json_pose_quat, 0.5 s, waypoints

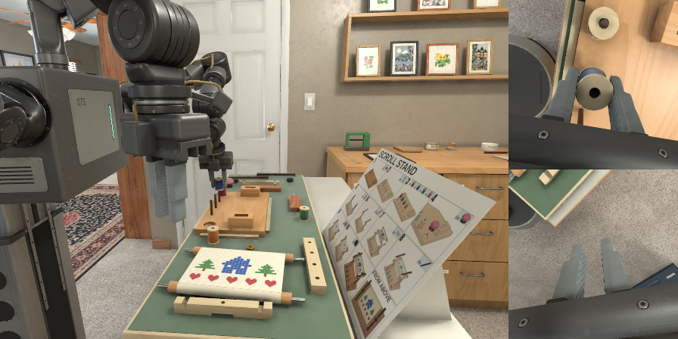R 400 -399 264, -1 0 -100, 79 -61 0, 18. L 416 228 106, 4 26 -97, 99 -14 0, 31. Base. Camera 490 -741 399, 5 97 -24, 100 -6 -1
{"right": {"position": [0.400, -0.399, 0.264], "rotation": [0.000, -0.898, -0.440, 0.005], "gripper": 0.018}, "left": {"position": [0.416, 0.228, 0.106], "rotation": [0.086, -0.749, -0.650, -0.100], "gripper": 0.031}, "base": [0.000, 0.000, 0.000]}

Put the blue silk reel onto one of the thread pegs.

{"right": {"position": [0.400, -0.399, 0.265]}, "left": {"position": [0.416, 0.228, 0.076], "rotation": [0.085, -0.751, -0.647, -0.103], "gripper": 0.000}}
